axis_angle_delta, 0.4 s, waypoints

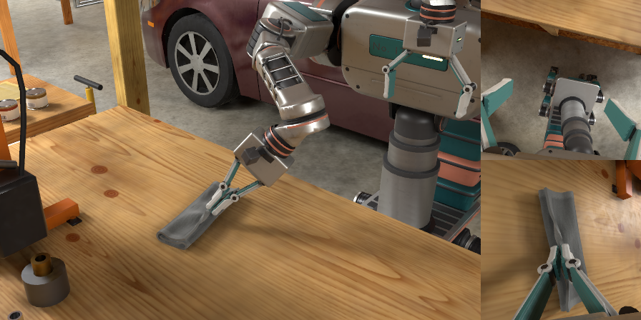R 753 -82 941, 41 -50 -76, 21 -76 61, 3. L 387 161 1107, 0 0 -100, 0 -100 0, 144. Camera 1394 589 1552, -64 -60 -48, -68 73 -2

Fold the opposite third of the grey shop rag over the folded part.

right position: 0.0 0.0 0.0; gripper: 1.8
left position: 0.0 0.0 0.0
